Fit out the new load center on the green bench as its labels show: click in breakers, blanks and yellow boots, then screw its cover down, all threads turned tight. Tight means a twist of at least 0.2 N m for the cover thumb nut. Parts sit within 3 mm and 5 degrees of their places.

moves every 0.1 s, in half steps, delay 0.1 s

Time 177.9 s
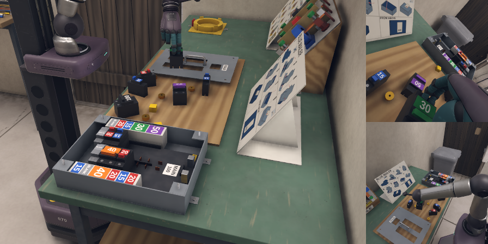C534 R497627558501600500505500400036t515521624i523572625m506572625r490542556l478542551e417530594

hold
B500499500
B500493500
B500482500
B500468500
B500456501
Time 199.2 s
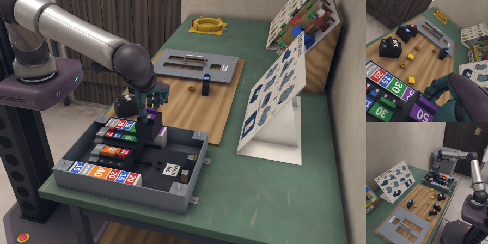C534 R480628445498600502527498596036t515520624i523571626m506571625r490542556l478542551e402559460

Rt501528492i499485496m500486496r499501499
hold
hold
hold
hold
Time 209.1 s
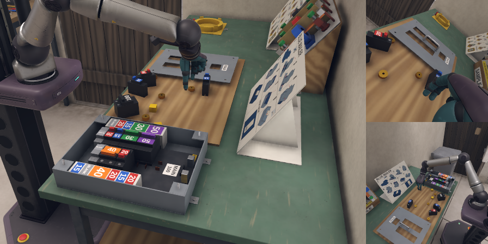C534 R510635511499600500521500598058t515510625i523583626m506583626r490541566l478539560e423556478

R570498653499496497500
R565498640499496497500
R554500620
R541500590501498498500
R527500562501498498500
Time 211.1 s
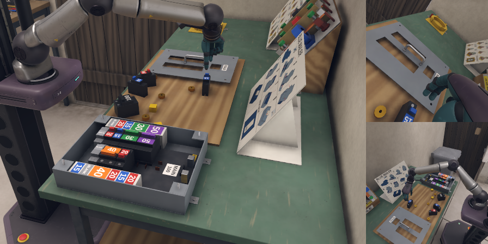C534 R528636547500600500517500598058t515510625i523583626m506583626r490541566l478539560e443565497

R496548498
R496552498
R496554498
R496548498
R499534497
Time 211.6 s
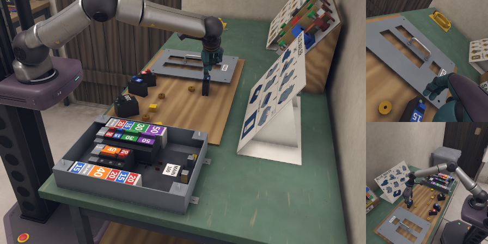C534 R527646547500600500516500599058t515510625i523583626m506583626r490541566l478539560e445569496

hold
R498506499
hold
hold
R496500498498500499500t500512500i500489500m500488500
R496502498
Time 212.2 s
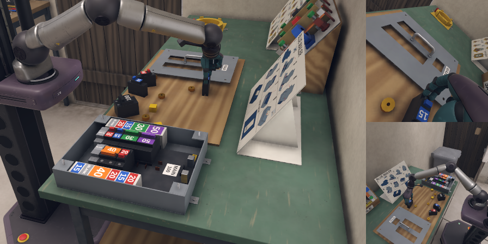C534 R527651547500600500516500599058t515510625i523583626m506583626r490541566l478539560e446571496

R496502498t500511500i500488500m500487500
Rt500509500m500494500
Rt500504499i500497499m500497499
Rt501515496i499493498m499493497r500500498l501500498
Rt502526492i499487496m499487495r500500497
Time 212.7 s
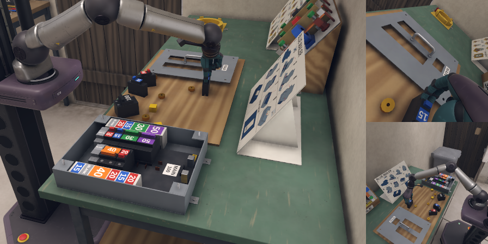C534 R527651547501600500516500599039t515519625i524573626m507573626r490541566l478539560e446570496

Rt502528491i499486496m499486495l501500497
Rt503529491i499485496m500485495r500500497
Rr500500497l501500497
Rt502528492i498485497
R498498499r500500497l500500498
R498488499l500500498
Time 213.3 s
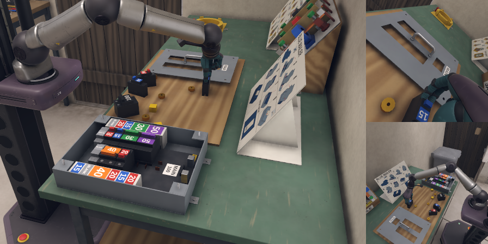C534 R527651547500600500516500599036t515521624i524572625m507572625r490540561l479539555e446571496

R498472499
R498446499r500501498l500501498
R496422498
R496408498
R498404499r499501498l500501499
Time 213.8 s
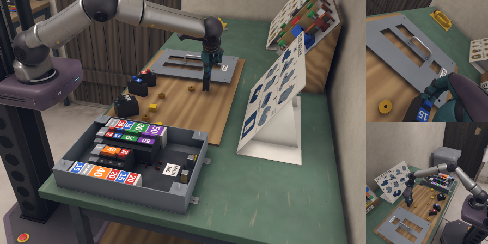C534 R527644547500600499516501599036t515521624i524572625m507572625r490541558l479540552e444568497

R498416499
R498434499
R496458498
hold
hold
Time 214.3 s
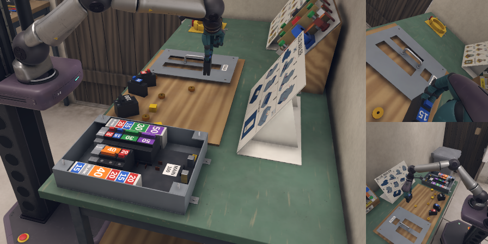C534 R527628547500600499516501599036t515521624i524572625m507572625r490542556l478541551e441562499

hold
hold
R488490493500510500500
R476480485500524500500
R455476469500546500500
R431480454501566498500
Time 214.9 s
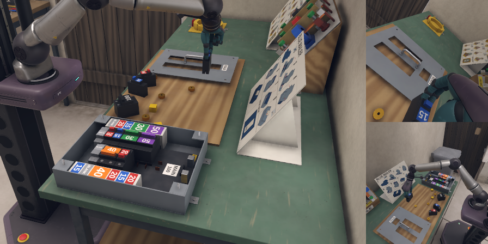C534 R526626546500600499522501598036t515521624i524572625m507572625r490542556l478541551e439559498

R404486434500582500500
R386490417500590500500
R376494404500594500500
R373498396500596500500
R376500393500596500500
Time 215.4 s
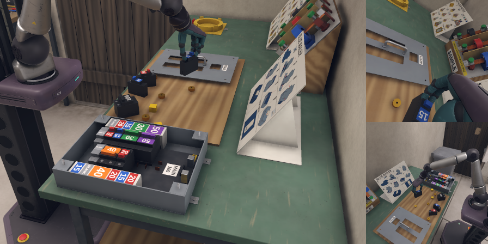C534 R507623532500600499571500570036t515521624i524572625m507572625r490542556l478541551e409537499

R378500390500596500500
R383500388500594500500
R387498385500594500500
R393498381500594500500
R396498378500596500500
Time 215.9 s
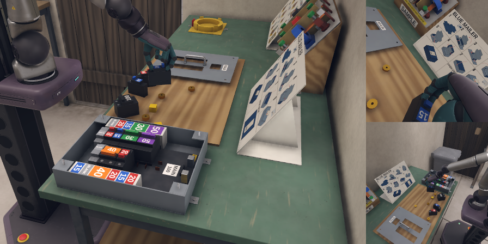C534 R482624509500600500600500506036t515521624i524572625m507572625r490542556l478541551e380526518

R401498373499596502500
R404500370499596502500
R410502367499594502500
R414506362499594502500
R419510357499596502500t503528491r500501500l500501500
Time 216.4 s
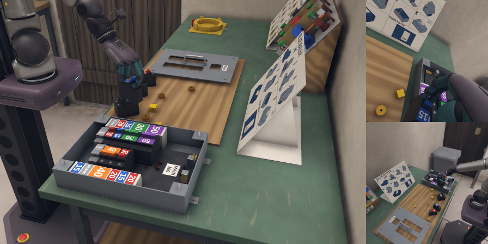C534 R461624482501600501579500439036t515521624i524572625m507572625r490542556l478541551e370526531

R424512355497596501500
R429512353497596501500
R435512356497596503500
R445512367497594503500
R456510387497586503500
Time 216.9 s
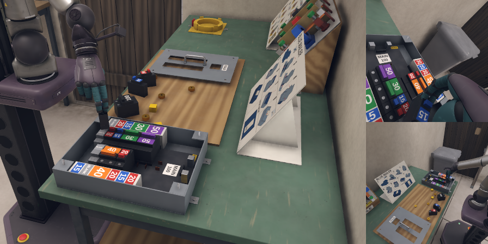C534 R444627453501600501521501402036t515521624i524572625m507572625r490543556l478542551e376525522

R469508416497568503500e534514417
R480504445497548501500e524512436
R490502469499528502500e512508462
hold
hold
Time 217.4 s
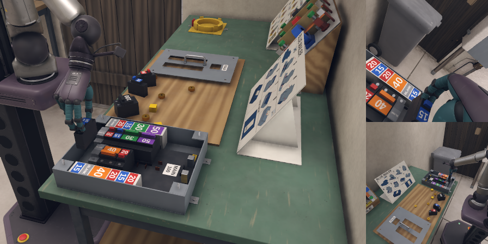C534 R438629436501600499474500403036t515521624i524572625m507572625r490543556l478542551e382527506

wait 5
R499500502
hold
hold
hold
R498514499503498497500
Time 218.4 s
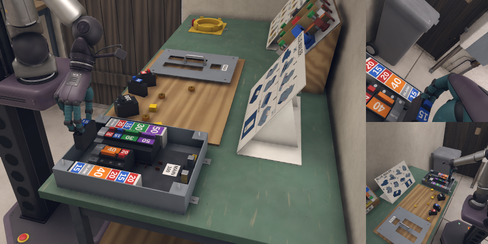C534 R438629435500600500472500404036t515521624i524572625m507572625r490543556l478542551e383528505

R497532497506498496500
R496550494509498495500
R499560493511498496500
R502562496510500498500
R503558499507500499500
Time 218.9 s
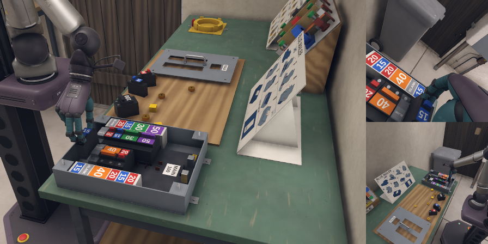C534 R438638434502600505474505404036t515521624i524572625m507572625r490543556l478542551e384529501

R502538501
hold
R499504502
hold
hold
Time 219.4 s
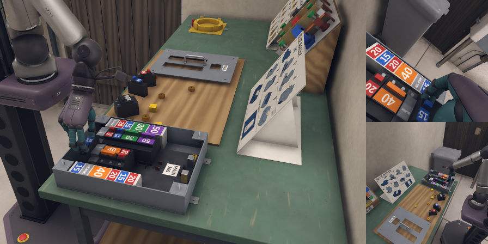C534 R438644434503600507474508404036t515521624i524572625m507572625r490543556l478542551e387531495

hold
R500500500
R500504500501502498500
R502508501501504498500
R500510500
R499510497
R496506494
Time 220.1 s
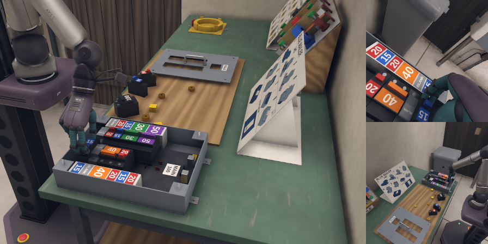C534 R439646434503600508472508404036t515521624i524572625m507572625r490543556l478542551e388532494

R496506494497500501500
R498506499492500503500
R499508506489500504500
R500508509488500503500
R500508509488500503500
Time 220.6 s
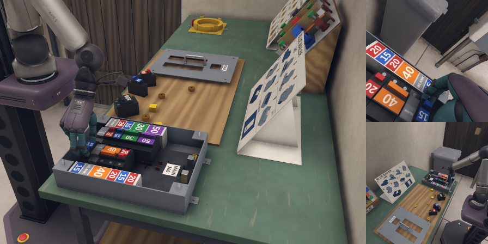C534 R439647434502600505472505404036t515520624i524571625m507572625r490543556l478542551e390532494

R500510509
R499512506
R499512502
R499516502
R499520502
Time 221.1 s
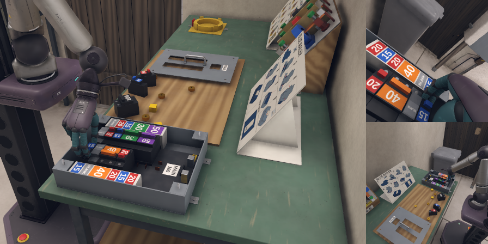C534 R439649435501600499472499404036t515521624i524572625m507572625r490543556l478542551e392533494

R499524502e506510481
R499528502
R499532502
R499538502
R499542502
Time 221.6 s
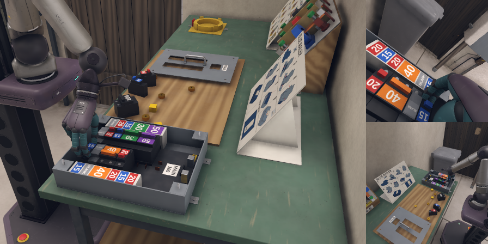C534 R439649435501600498472499404036t515520624i523571625m507571625r490543556l478542551e392533492

R501500498500500500500
R500500500502500501500
hold
hold
hold
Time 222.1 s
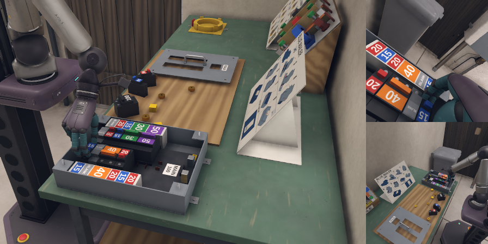C534 R439649435501600499472499404036t515520623i523571625m507571625r490543556l478542551e391533493

hold
R499492502
R499486502
R499484502
R499486502500500500500
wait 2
R497498501
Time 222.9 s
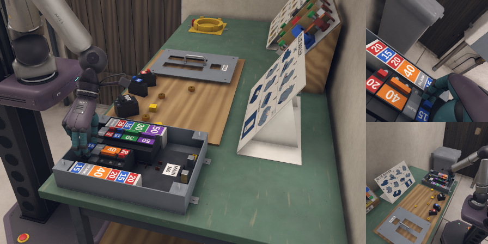C534 R439649435501600499472500404036t515521624i524572626m507572625r490543556l478542551e391533494

hold
hold
hold
R497498501
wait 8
R497496501t501516497i499491498m499492497
R500490500t500501500i500499500m500499500
R500486500t500498500i500502500m500502500
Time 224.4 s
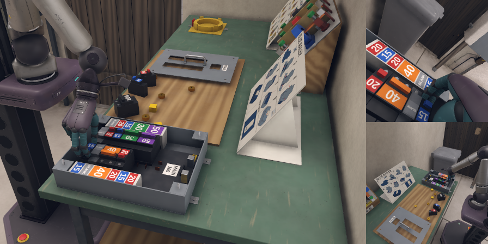C534 R439649435501600499472499404037t515520624i524572626m506572625r490543556l478542551e391533494

R499486502t500497500i500504500m500504500
Rt500492500i500509500m500509500r500499502l500499501
Rt500491500i500510500m500510500l501498503
Rt500494500m500507500r500498506l501498506
Rr500499504l500500504
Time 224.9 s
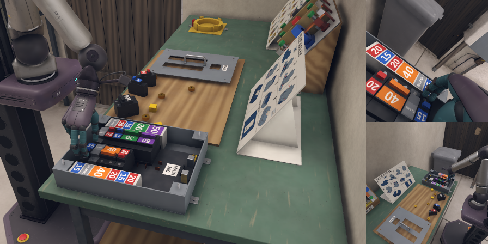C534 R439647435501600499472499404056t515511624i524582626m507582626r490541558l478540553e391532495

Rl500500503
Rr500500502l500500502
hold
Rr500500502
R498498499r500500502l501500501
R500496500r500500502
R500490500r500500502
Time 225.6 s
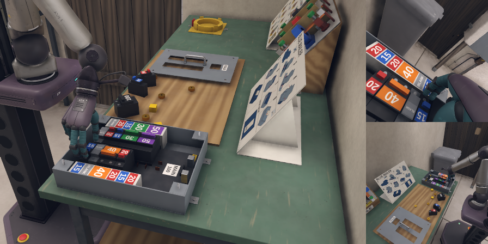C534 R439647435501600499472499404059t515510624i524584626m507584625r490540564l478540558e391532495

R499478502l500499501
R498464505500498500500
R500454515500492500500
R504452535500482500500
R511460564500470500500
